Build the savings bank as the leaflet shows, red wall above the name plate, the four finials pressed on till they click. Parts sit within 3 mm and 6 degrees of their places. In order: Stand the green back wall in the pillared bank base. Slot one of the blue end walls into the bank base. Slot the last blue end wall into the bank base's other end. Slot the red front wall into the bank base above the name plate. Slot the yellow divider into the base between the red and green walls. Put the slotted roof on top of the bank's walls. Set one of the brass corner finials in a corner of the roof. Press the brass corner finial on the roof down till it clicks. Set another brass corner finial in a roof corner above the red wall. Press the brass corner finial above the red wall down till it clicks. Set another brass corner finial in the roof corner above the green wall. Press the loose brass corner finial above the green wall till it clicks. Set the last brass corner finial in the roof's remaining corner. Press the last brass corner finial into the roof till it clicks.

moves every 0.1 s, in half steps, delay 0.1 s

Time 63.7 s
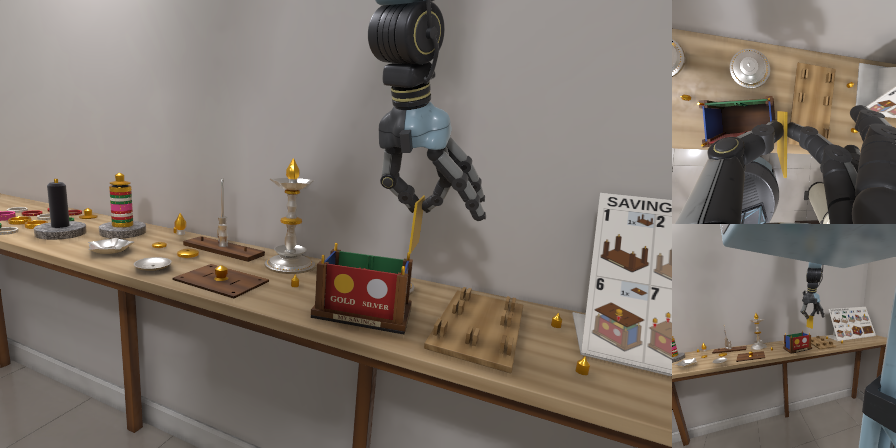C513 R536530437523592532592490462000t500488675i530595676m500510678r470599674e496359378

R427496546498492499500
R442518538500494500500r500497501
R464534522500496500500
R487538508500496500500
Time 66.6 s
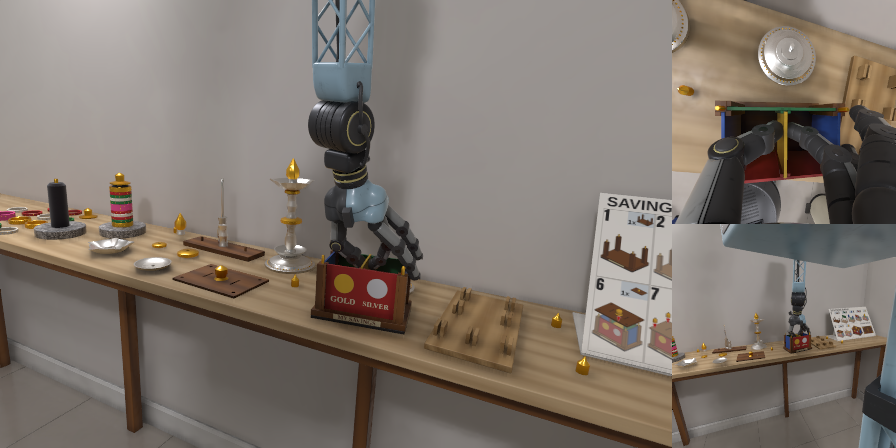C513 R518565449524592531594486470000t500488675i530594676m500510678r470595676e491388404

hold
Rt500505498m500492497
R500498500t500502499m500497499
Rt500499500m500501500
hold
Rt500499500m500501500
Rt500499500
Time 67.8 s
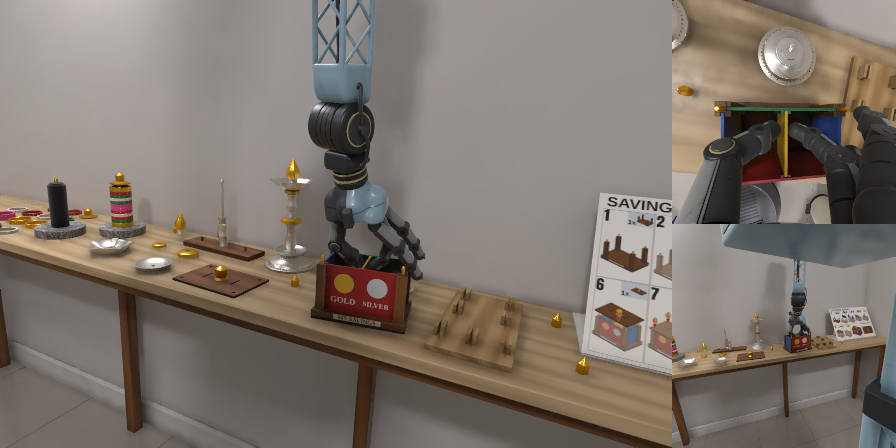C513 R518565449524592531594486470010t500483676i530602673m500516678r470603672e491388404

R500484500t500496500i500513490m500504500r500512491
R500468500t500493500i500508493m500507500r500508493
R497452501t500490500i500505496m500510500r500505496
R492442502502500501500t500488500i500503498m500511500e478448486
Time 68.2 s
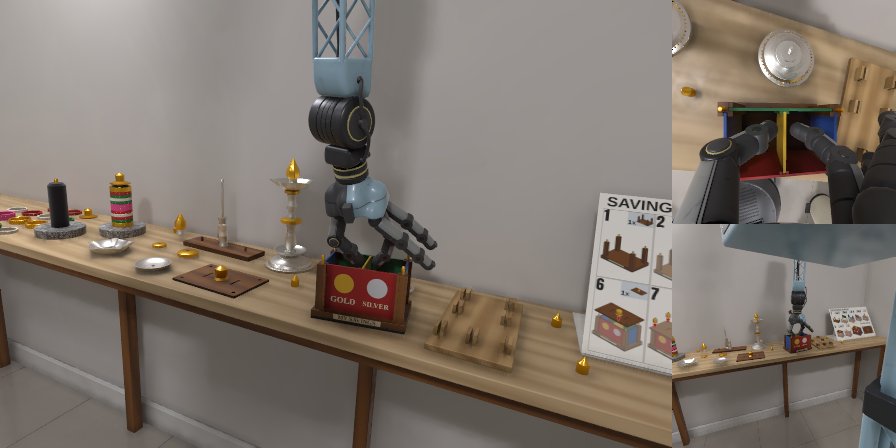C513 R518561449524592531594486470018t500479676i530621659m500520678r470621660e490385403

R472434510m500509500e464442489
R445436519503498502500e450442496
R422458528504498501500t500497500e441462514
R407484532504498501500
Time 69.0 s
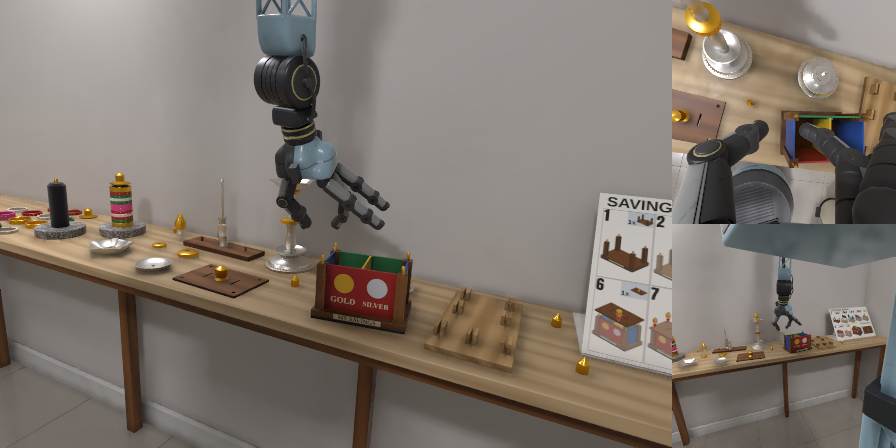C513 R491548459522590537595489471041t500467676i530625657m500532678r470624658e470372407

R406530534507498500500
R407532532506498499500
R404534533504498501500
R404536533506496502500
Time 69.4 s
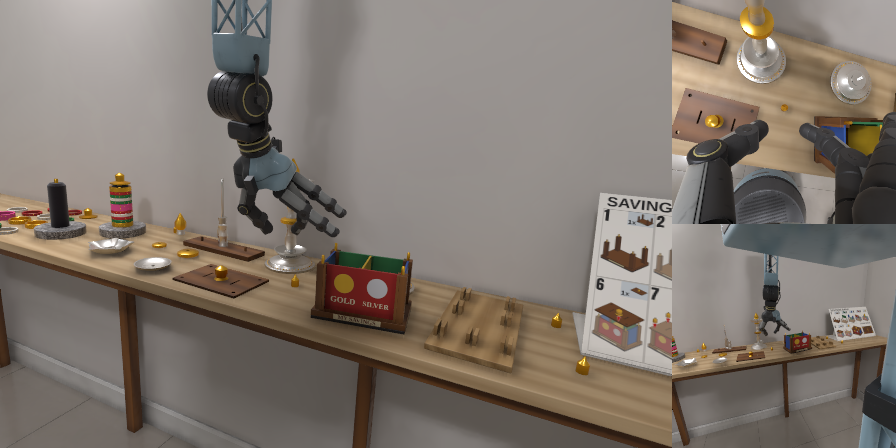C513 R470554466522589541595490472041t500467676i530625657m500532678r470624658e457379416

R409536534e438540533
R411540530506498502500e433542533
R417540529e445546529
R433540523504498501500e460548524
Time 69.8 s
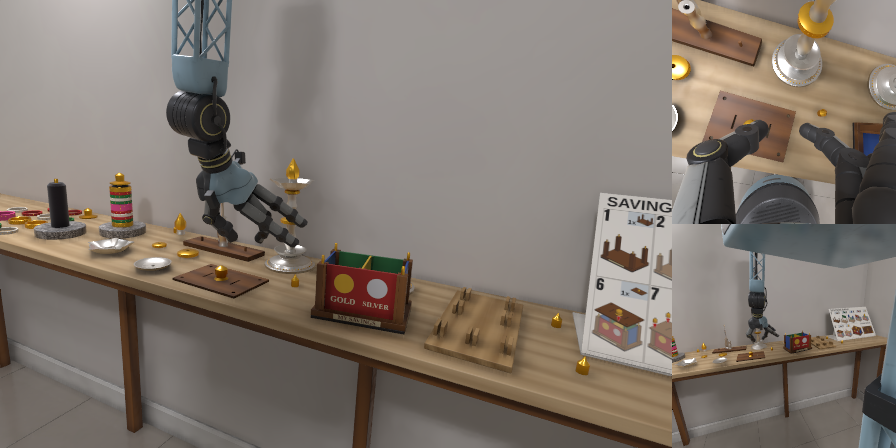C513 R447564474520587545596492473041t500467676i530625657m500532678r470624658e441390425

R456538516504498501500
R473536509
R490526505
R498518499
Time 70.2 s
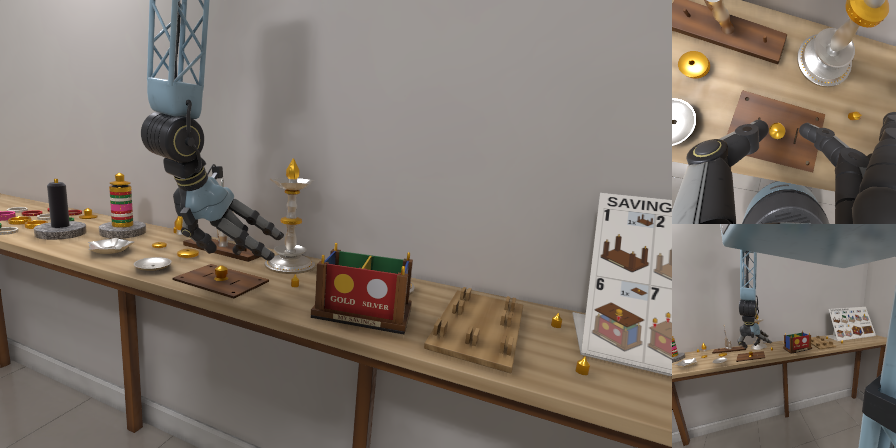C513 R439571477519586546596492474041t500467676i530625657m500532678r470624658e437397428

R501508498
hold
R500500500
hold
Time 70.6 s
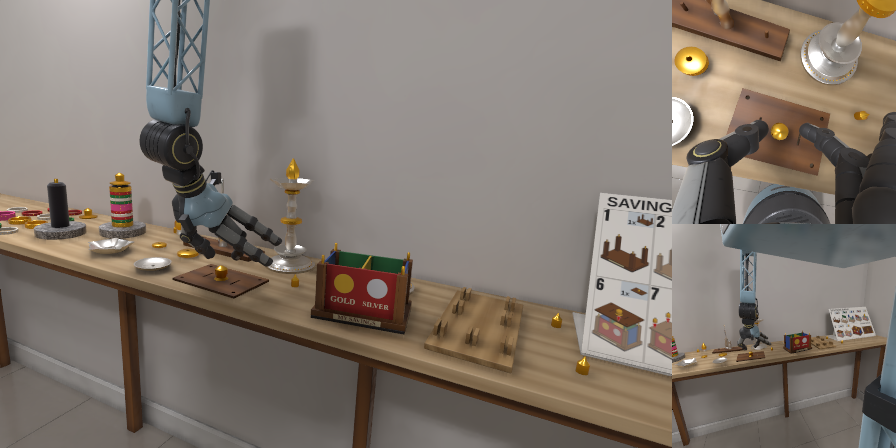C513 R438573477519586547596493474041t500467676i530625657m500532678r470624658e437399428

hold
R498512499
R498524496
R498534496
R497536498
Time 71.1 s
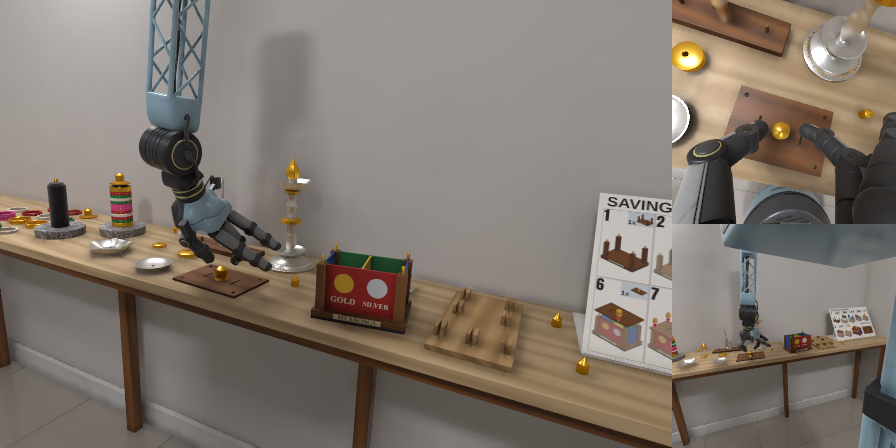C513 R438577477519586546596493474041t500467676i530625657m500532678r470624658e437402429

R498530499
R500520500
R501510498
hold
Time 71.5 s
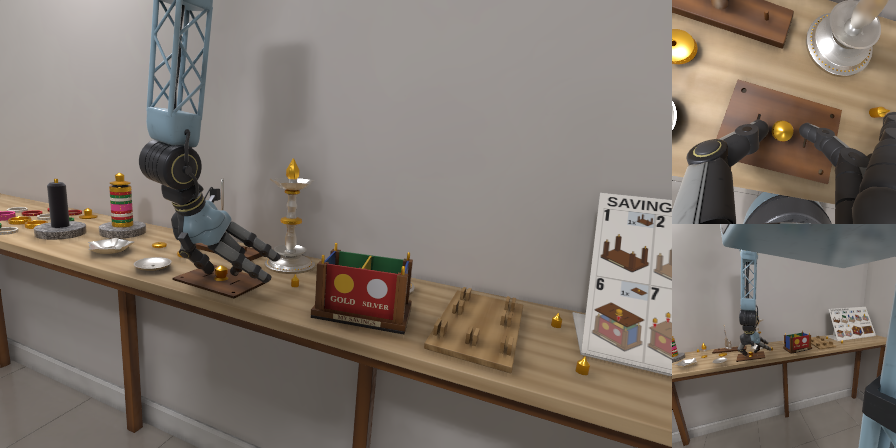C513 R438583476519586547596493474041t500467676i530625657m500532678r470624658e438408430

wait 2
Rt500503500m500496500
Rt500505500m500495500
Rm500495500
Rt500505500m500495500
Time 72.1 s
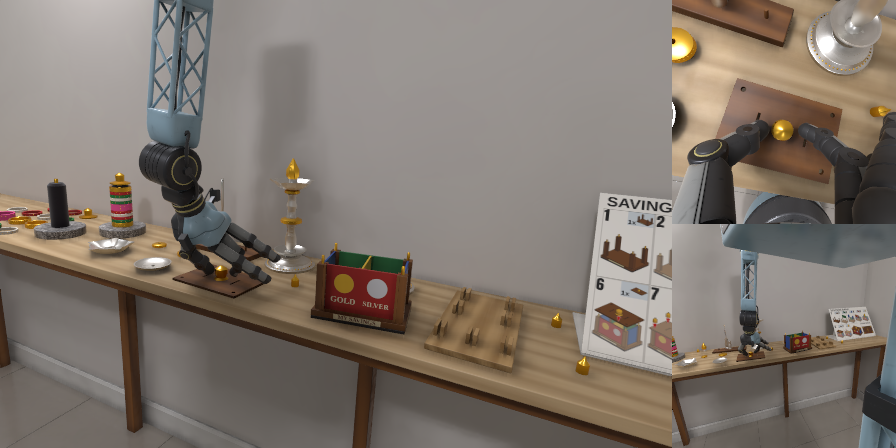C513 R438583476519586547596493474037t500468676i530625657m500529678r470624658e438409431

Rt500505500m500495500
Rt500505500m500495500
Rt500505500m500495500
Rt500499500m500495500
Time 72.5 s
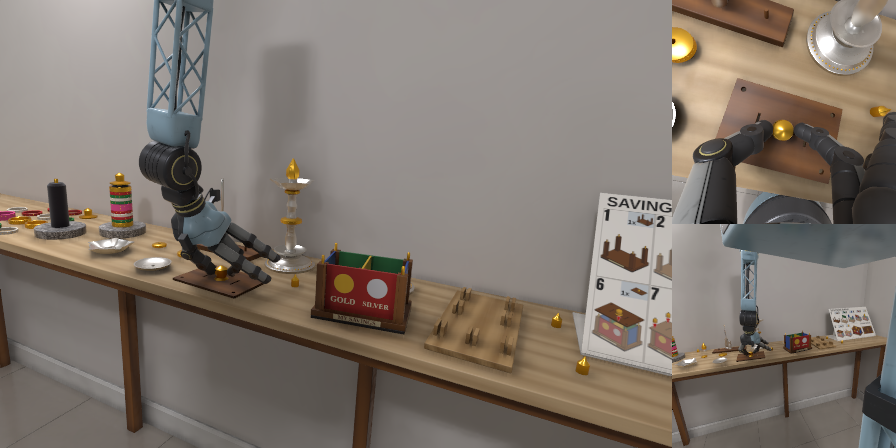C513 R438583476519586547596493474026t500474676i530625657m500523678r470624658e438409431

R500500500t500504499m500493498
Rt500513495i500495504m500481492r500497503
Rt500522491i500493506m500470485r500493506
Rt500523490i500493506m500468484r500490508
R500490500t500523491i500492506m500467485
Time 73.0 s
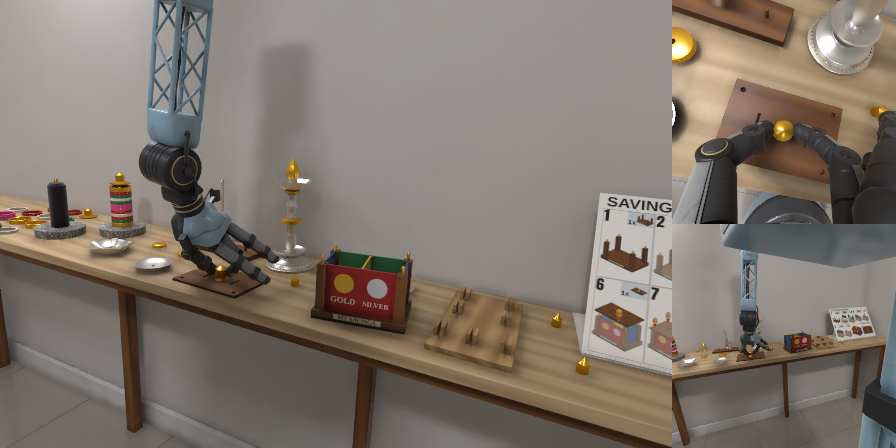C513 R438583476519586547596493474021t500476675i530620661m500520677r470620661e438409431

R500474500i500492506r500492506
R505448496i500492506r500492505
R514424493500498500500i500492505m500467484r500492505
R530410484500496500500i500492505r500492505
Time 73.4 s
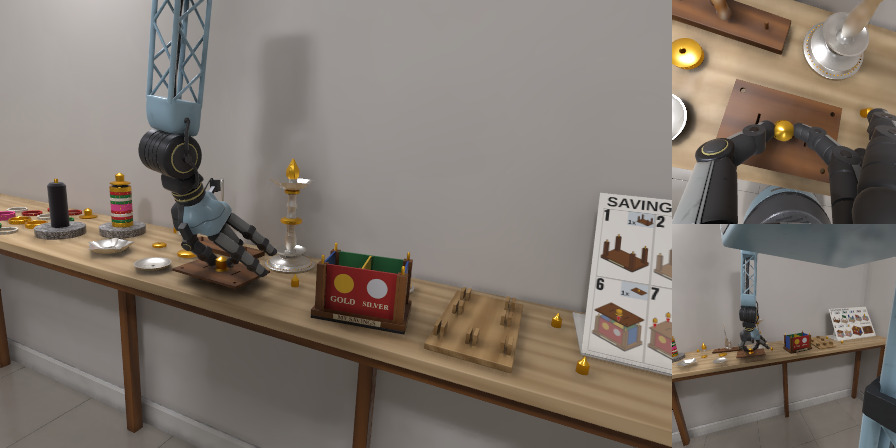C513 R438575476519586547596493474021t500477675i530611668m500521678r470610669e438403429

R548410474500494500500i500492505r500492505
R565418466500494500500i500492504r500492504
R577430459500494500500
R582440455500494500500e576440449
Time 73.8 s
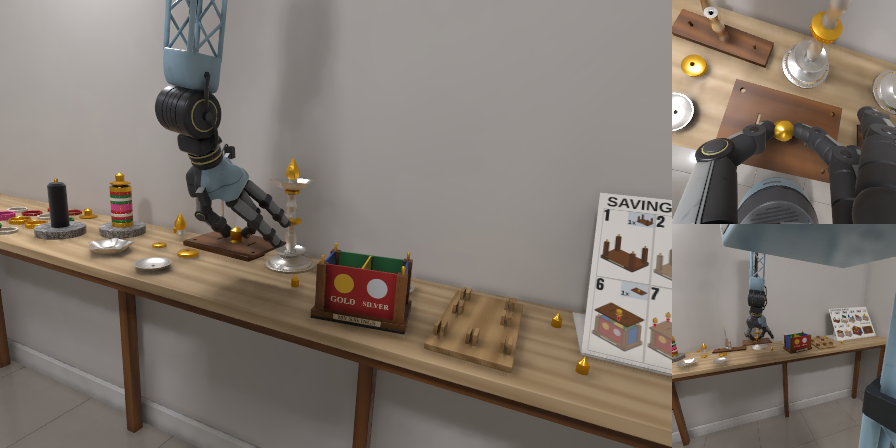C513 R450556470517586548597492478021t500477675i530601674m500521678r470600674e448385421

R586450453500494500500i500495502r500496502e580450447
R591458452499494502500e585458443
R595464450499494502500e590464439
R596468448500494500500
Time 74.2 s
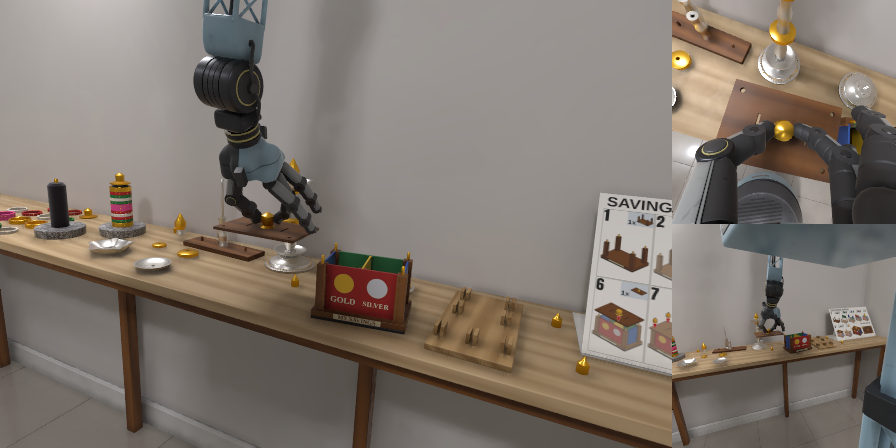C513 R472545458515586548598493483021t500477675i530596676m500521678r470596676e470371406

R593470449500494500500
R593474449500492500500
R596478448500492500500
R597484446499494502500
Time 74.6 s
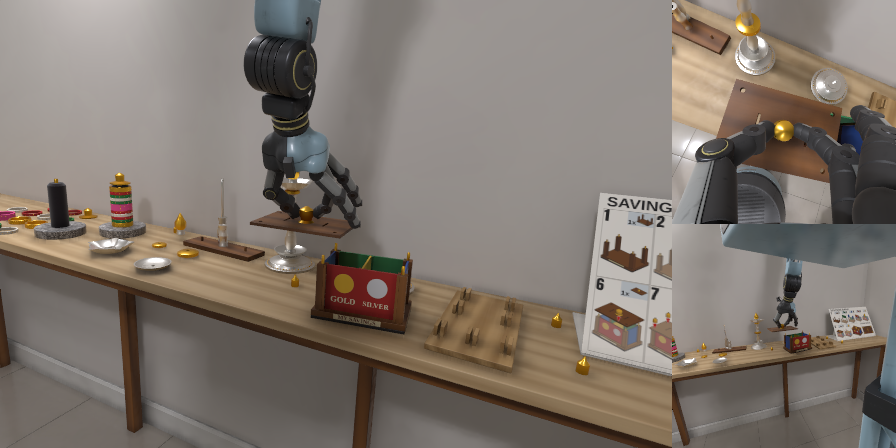C513 R490540449513586549599492488021t500477675i530595676m500521678r470595676e484367395

R599488447502494501500
R592500450502494501500
R584514455500494500500
R562528467500494500500
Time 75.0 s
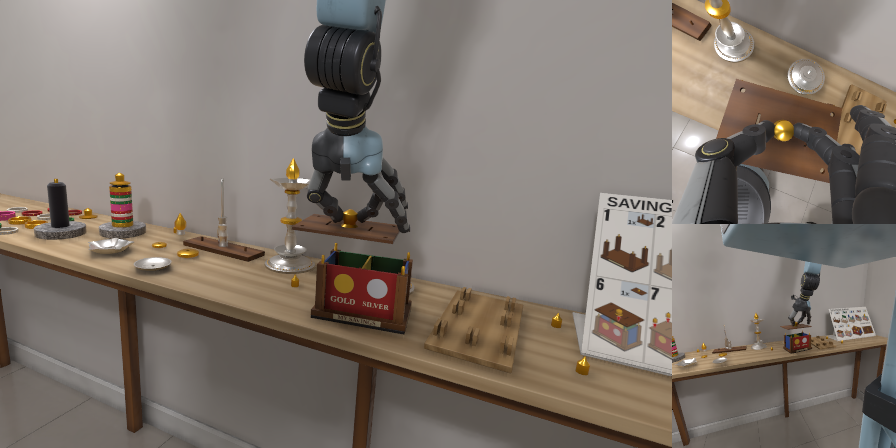C513 R510539437510586550599493493021t500477675i530595676m500521678r470595676e503366377

R534538481
R514538493
R504528498
R500514500
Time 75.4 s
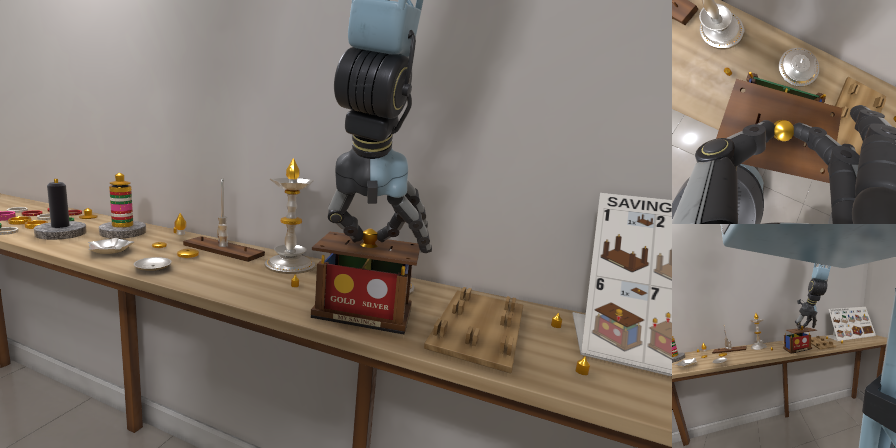C513 R518547434509586550600493495021t500477675i530595676m500521678r470595676e514374370

R498506499
hold
hold
hold
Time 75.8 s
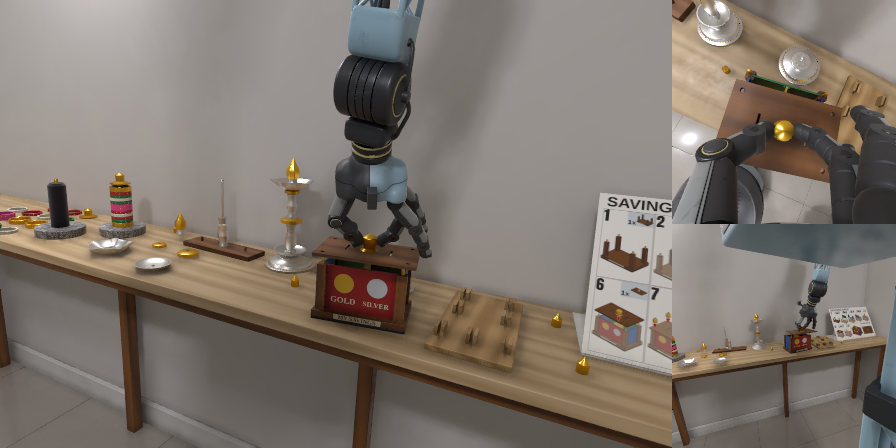C513 R518548434509586550600493495021t500477675i530595676m500521678r470595676e514376371

hold
R500500514
R501502532498502499500
R500504543499502497500
R499504545499502497500e474508540
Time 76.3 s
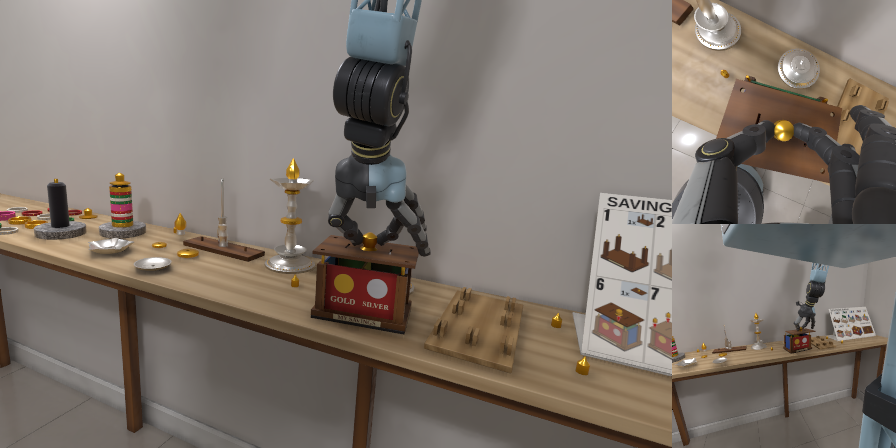C513 R518549438510586549600492494021t500477675i530595676m500521678r470595676e513377374

R500508533e477510535
R500512519e488514526
R500516507e497514515
R501514503e501514510
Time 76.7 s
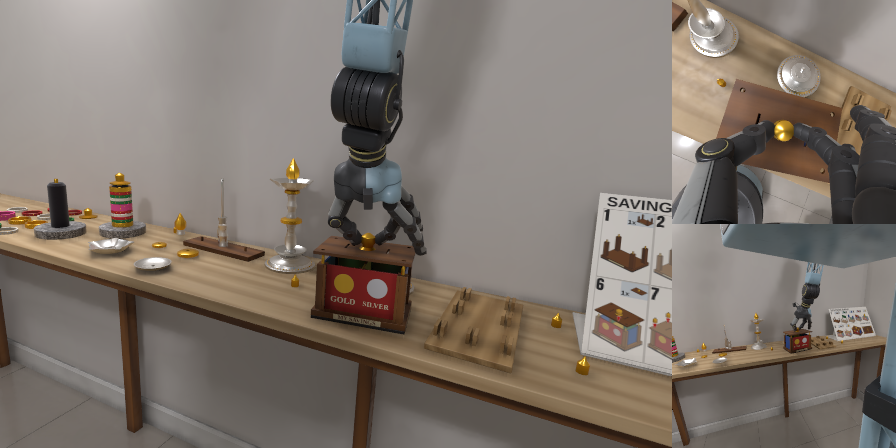C513 R518551444511586549599491494021t500477675i530595676m500521678r470595676e509379381

R500514500501502498500e503514507
R498514499e504514505
R498514499500500500500e504514505
R501514498
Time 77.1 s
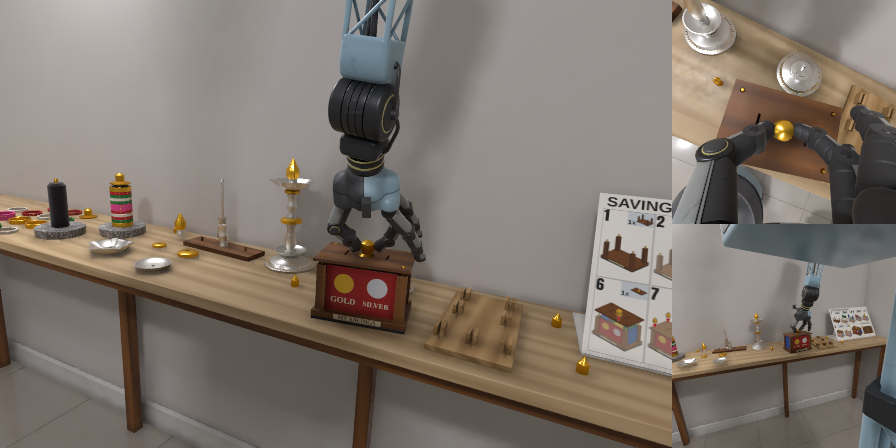C513 R517554445512586549599491493021t500477675i530595676m500521678r470595676e510382382

hold
hold
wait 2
Rt500511496m500482493
Rt500501500m500499500
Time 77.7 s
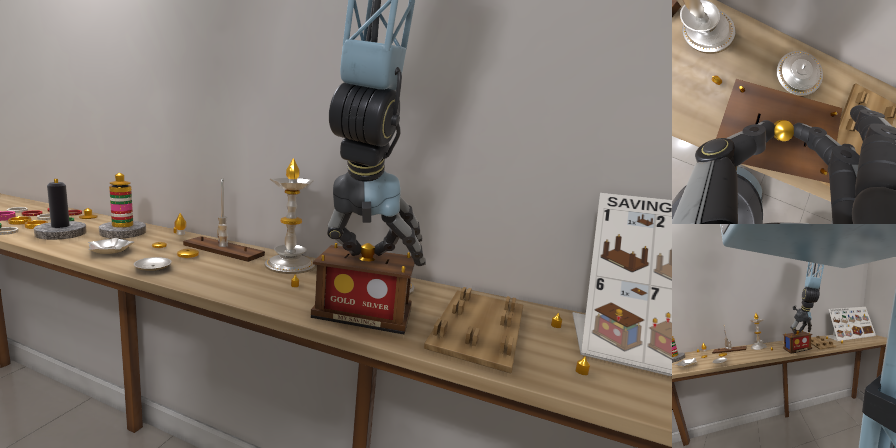C513 R518556444511586549599491493023t500476675i530595676m500522678r470595676e510384383

Rt500499500m500501500
hold
Rt500499500
Rm500500499
Rt500495500i500502499m500504500r500502499
Rt500493500i500515492m500507500r500515491
Rt500493500i500517491r500518489
Rt500497500i500516490m500503500r500519488
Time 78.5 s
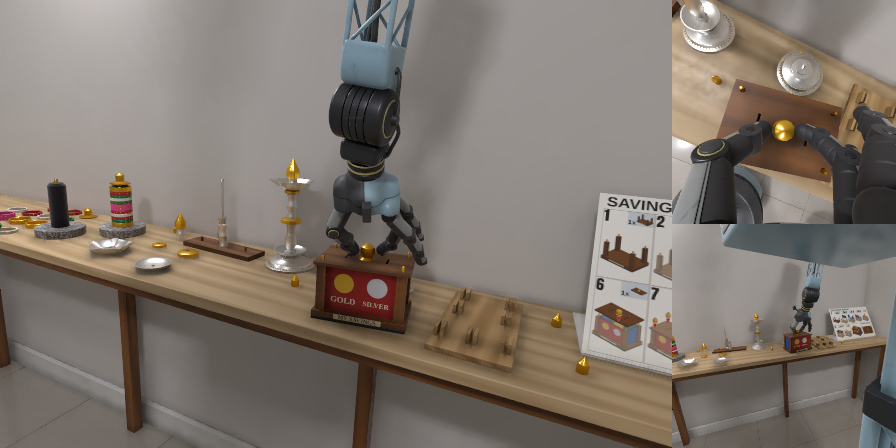C513 R518556444511586549599491493034t500470676i530602673m500528678r470602673e510384383

R500496500t500502500i500519486m500498500r500519486
R499482502t500504500i500514489m500495500
R496468502
R489456510497494501500t500502500m500496499r500503498
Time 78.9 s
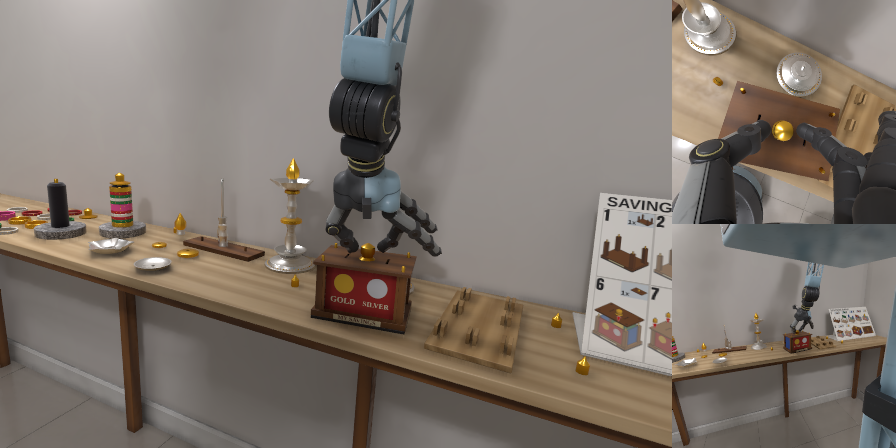C513 R518553445511586549599491493032t500471675i530623659m500527678r470623658e510382382

R477454521496488499500t500509498i500496503m500486496r500497503
R454466541493478500500t500502500i500501500m500499500r500501500
R432486561490470501500t500506498i500498502m500491497r500497502
R420500572488466500500t500498501i500503498m500507502r500502498
